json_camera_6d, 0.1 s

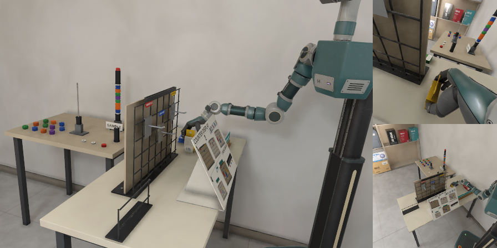R 22 81 1587, -19 97 -12, -95 -15 29, 51, tips 15 16 124, 21 82 126, 4 82 125, -12 77 122, -28 79 109. Base. Camera 623, 7 -95 -29
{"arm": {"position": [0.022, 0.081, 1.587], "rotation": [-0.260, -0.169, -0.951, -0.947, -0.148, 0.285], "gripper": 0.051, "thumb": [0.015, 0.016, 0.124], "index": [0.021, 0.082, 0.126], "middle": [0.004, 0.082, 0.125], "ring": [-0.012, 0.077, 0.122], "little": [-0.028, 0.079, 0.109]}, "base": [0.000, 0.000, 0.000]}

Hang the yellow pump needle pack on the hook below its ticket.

{"arm": {"position": [0.024, 0.060, 1.583], "rotation": [-0.284, -0.162, -0.945, -0.938, -0.157, 0.309], "gripper": 0.036, "thumb": [0.016, 0.029, 0.123], "index": [0.021, 0.072, 0.125], "middle": [0.004, 0.075, 0.124], "ring": [-0.012, 0.074, 0.122], "little": [-0.028, 0.076, 0.109]}, "base": [0.000, 0.000, 0.000]}
